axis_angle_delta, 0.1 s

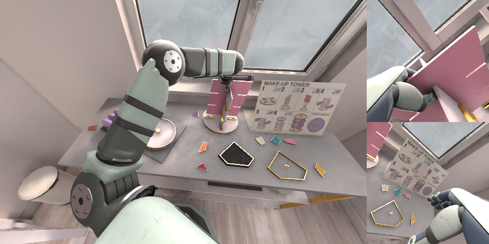R 464 -249 387, 0 0 -100, 100 0 0, 81, tips 13 -10 103, 18 89 104, 3 90 105, -11 90 102. L 680 160 242, 14 -16 -98, -86 -51 -4, 1, tips 14 -38 102, 19 -50 103, 3 -52 106, -11 -53 103. Base. Head 34 50. Camera 119 43 623, 53 36 -77, 56 -83 0

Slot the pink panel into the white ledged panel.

right position: 0.0 0.0 0.0; rotation: -0.93 -0.36 -0.01 0.1
left position: 0.0 0.0 -0.7; rotation: -0.08 -0.99 0.14 0.1; gripper: 0.0; thumb: 0.2 -1.4 -0.7; index: -0.2 0.8 -0.3; middle: 0.0 0.1 0.0; ring: 0.0 0.1 0.0
base: 0.0 0.0 0.0
